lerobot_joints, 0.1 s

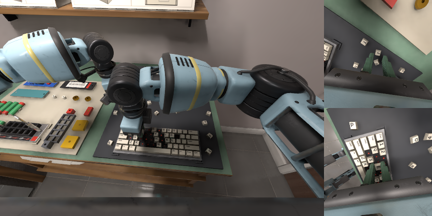R joints 117 2 -87 97 86 -94 10, 410 76 54, -1 0 -100, 100 -9 -1, 17. L joints 126 35 -96 89 93 -86 -20, 573 191 56, 1 0 -100, 96 28 1, 25. Torso joints 336. Base. Head 0 51. Camera 213 0 430, 62 0 -78, 0 -100 0
{"right_j1.pos": 117.4, "right_j2.pos": 1.6, "right_j3.pos": -86.5, "right_j4.pos": 97.0, "right_j5.pos": 86.2, "right_j6.pos": -94.0, "right_j7.pos": 10.5, "right_grip.pos": 16, "left_j1.pos": 125.7, "left_j2.pos": 35.1, "left_j3.pos": -96.2, "left_j4.pos": 88.9, "left_j5.pos": 92.7, "left_j6.pos": -86.1, "left_j7.pos": -20.2, "left_grip.pos": 23, "t1.pos": 335.7, "forward.pos": 0.0, "left.pos": 0.0, "turn_left.pos": 0.0, "pan.pos": 0.1, "tilt.pos": 51.4}

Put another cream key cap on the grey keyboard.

{"right_j1.pos": 117.1, "right_j2.pos": 1.2, "right_j3.pos": -86.7, "right_j4.pos": 96.1, "right_j5.pos": 85.9, "right_j6.pos": -93.7, "right_j7.pos": 10.3, "right_grip.pos": 12, "left_j1.pos": 123.8, "left_j2.pos": 35.0, "left_j3.pos": -96.6, "left_j4.pos": 88.7, "left_j5.pos": 91.3, "left_j6.pos": -84.6, "left_j7.pos": -20.1, "left_grip.pos": 23, "t1.pos": 335.6, "forward.pos": 0.0, "left.pos": 0.0, "turn_left.pos": 0.0, "pan.pos": 0.1, "tilt.pos": 51.4}
